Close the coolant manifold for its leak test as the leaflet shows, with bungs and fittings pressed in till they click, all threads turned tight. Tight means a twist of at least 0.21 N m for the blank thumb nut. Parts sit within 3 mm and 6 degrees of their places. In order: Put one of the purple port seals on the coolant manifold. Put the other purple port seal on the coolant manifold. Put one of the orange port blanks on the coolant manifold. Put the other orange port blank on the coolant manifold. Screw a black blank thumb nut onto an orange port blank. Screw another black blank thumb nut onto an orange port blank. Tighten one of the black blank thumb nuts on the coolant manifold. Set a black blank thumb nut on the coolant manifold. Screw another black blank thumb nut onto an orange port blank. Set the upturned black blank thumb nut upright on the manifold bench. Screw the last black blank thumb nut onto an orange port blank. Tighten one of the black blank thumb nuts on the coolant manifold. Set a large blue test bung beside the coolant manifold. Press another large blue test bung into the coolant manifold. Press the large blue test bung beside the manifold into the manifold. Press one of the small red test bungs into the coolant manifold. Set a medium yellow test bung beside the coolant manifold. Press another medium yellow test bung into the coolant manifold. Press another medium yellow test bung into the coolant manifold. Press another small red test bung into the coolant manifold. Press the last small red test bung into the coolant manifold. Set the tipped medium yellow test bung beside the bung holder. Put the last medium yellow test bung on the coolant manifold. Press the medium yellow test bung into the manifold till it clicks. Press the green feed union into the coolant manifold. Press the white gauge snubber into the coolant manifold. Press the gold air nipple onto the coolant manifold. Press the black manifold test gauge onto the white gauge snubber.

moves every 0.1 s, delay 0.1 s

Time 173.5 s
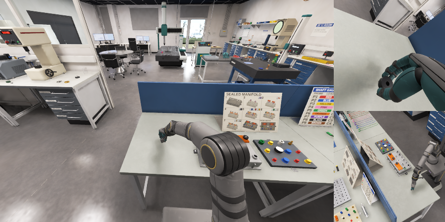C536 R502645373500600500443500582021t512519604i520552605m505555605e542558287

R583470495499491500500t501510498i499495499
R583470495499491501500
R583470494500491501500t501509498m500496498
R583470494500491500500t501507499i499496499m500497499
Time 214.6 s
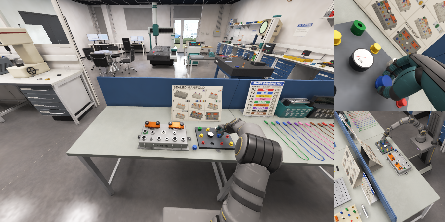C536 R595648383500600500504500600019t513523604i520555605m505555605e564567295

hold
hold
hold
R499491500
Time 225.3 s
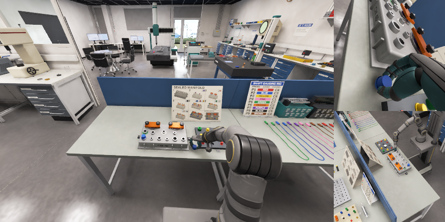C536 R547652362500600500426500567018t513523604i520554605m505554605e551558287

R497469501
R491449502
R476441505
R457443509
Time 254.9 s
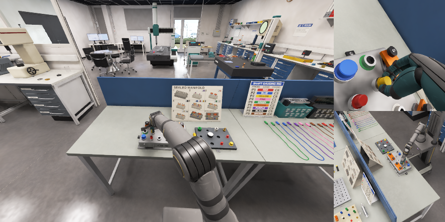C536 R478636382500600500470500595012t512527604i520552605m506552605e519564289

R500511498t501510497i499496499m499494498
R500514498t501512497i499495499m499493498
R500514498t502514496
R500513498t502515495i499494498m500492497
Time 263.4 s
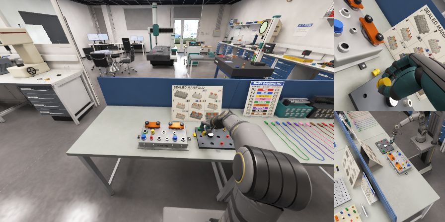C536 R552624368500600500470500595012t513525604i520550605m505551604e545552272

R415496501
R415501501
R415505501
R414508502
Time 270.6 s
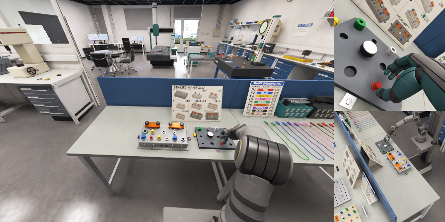C536 R594644368500600500521500598030t513518604i520561605m505560605e555558285

hold
hold
hold
R499500500
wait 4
R500506500t500505500i500496500m500496500
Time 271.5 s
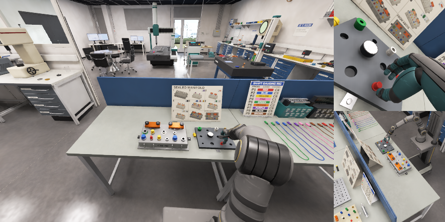C536 R594644368500600500521500598030t513518604i520561605m505560605e555558285

R500513500500501500500
R500518500i500496500
R500517500t500503500i500496500m500496500
R500513500t500503500i500496500
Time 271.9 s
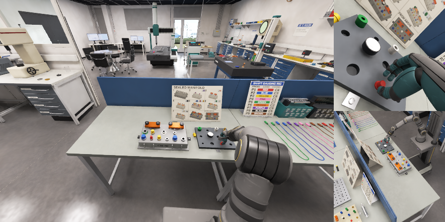C536 R594648368500600500522500598021t513523604i520557605m505556605e556558286

Rt500503500i500495500m500496500
Rt500503500i500495500m500496500
Rt500503500i500495500
Rt500503500i500495500m500496500
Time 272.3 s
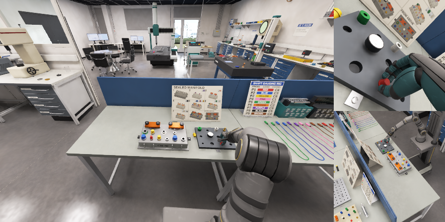C536 R594650368500600500522500598012t513526604i520551605m505552605e557559287

Rt500503500i500495500m500496500
Rt500499500i500495500
Rt500502499i500499499m500500499
Rt500508498i499498499m500499499
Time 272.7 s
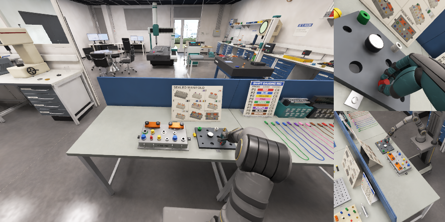C536 R594650368500600500522500598009t513526605i520547606m505549605e557559287

Rt501513496i499497498m500497498
R501500500501499500500t501510497
Ri499495498m500495498
R501498500
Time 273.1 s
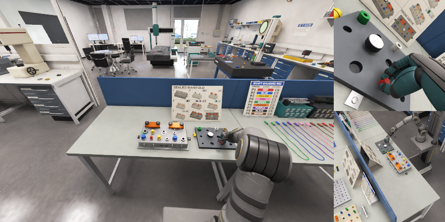C536 R594650368500600500521500598006t513529604i520547605m505549605e557559286

R500495500500500500500
R500491501t501509497i498494498
R500488501
R499484500t501510497
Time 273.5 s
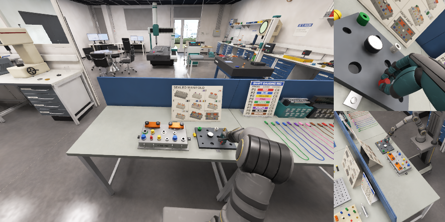C536 R594649368500600501521499598006t513529604i520547605m505549604e557559286

R498480498
R487474494i499494498
R471467488
R451466486
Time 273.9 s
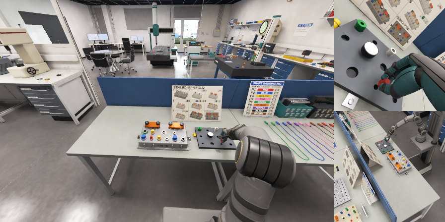C536 R592642367500600501521499598006t513529604i520547605m505549604e554557283

R434470489
R422477494
R416482500499500500500
R414484503
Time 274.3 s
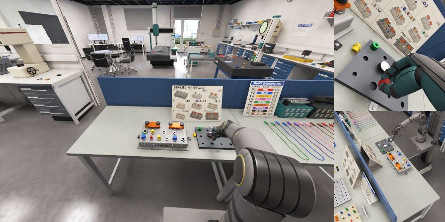C536 R568632364500600501521499598006t513529604i520547605m505549604e545551270

R414485504
R413486505
R413487506
R413488506
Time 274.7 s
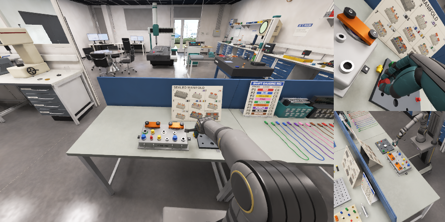C536 R543628365501600500521500598006t513529604i520547605m505549604e543551267

R413488506
R416492506
R422500505
R438511504
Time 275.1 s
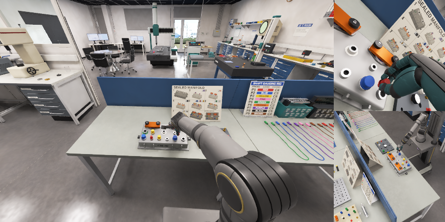C536 R516625367501600500521500598006t513529604i520547605m505549604e538551270

R460520502
R481521501
hold
hold
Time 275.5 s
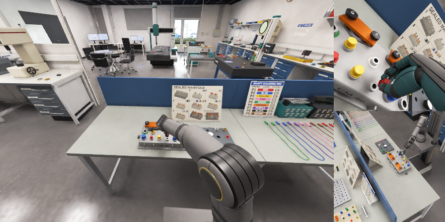C536 R502630367501600500521500598006t513529604i520547605m505549604e531554275

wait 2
R501500501
R500500501
R500503500502500501500
R499505499502500502500
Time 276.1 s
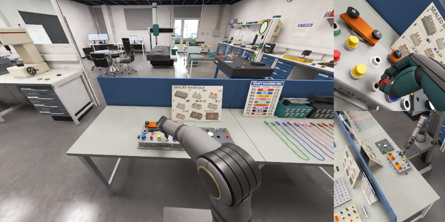C536 R502631368500600500521500598006t513529604i520547605m505549604e531554276

R500506499502500503500
R501505500
R502505502501500501500
R503506502
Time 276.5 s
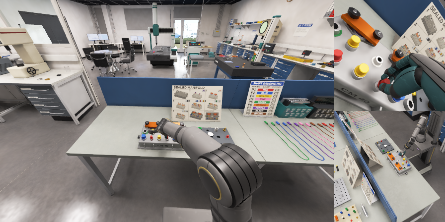C536 R502633367498600502521498598006t513529604i520547605m505549604e531554276

R502507501
R501507500
R500509500
R500511500
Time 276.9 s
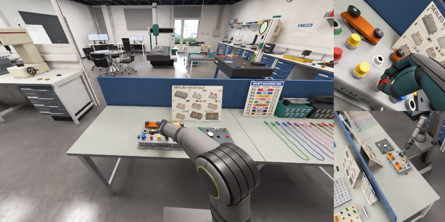C536 R502635368498600503521498598006t513529604i520547605m505549604e530554276

R499513499
R499513499
R499513499
R499510499
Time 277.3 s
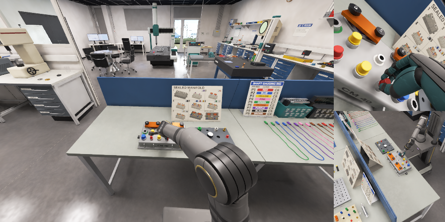C536 R502637368498600503521497598006t513529604i520546605m505549604e529555277

R500504500
R501500500
hold
R501500501
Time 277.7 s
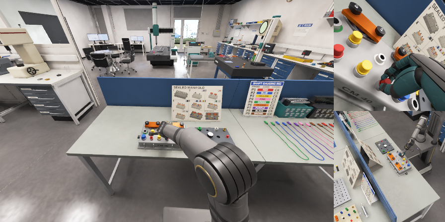C536 R502637368498600503521498598006t513529604i520547605m505549604e530555277

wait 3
Rt501506498i500497499m500497499
Rt500501500i500499500m500499500
Rt500499500i500501500m500501500
R501498500t500499500i499502500m500502500
R502491500t500498500i500503500m500503500
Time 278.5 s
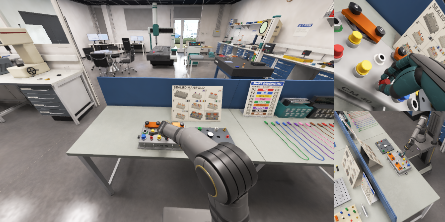C536 R502636368498600503521498598009t513527604i520548605m505550604e530555277

R506483501t500497500i500503500m500503500
R523478504t500491500i500511500m500509500
R544478506i500511500
R565485509t500495500m500506501
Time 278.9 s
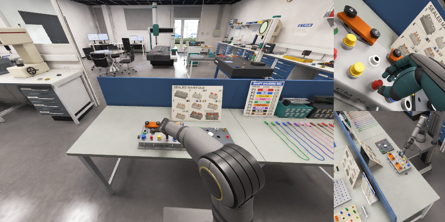C536 R505632368498600503521498598021t513522604i520555605m505556605e532554275

R578491511499500499500t500498500
R585496512
R587499512
R588502512
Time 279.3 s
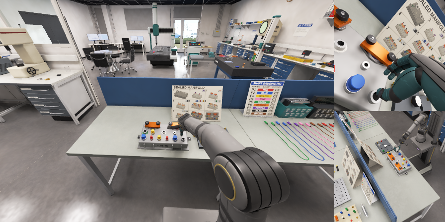C536 R529629372499600502521499598029t513518604i520561605m505560605e538552273

R588504512
R588507513500500499500
R588509513
R588512512
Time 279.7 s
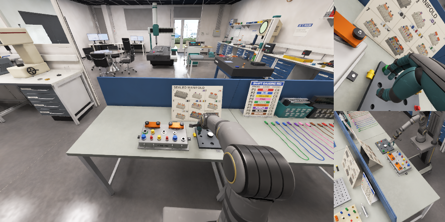C536 R557630376499600501521499598029t513518604i520561605m505560605e543553276

R587514512499500499500
R587516511
R585517512
R582518511
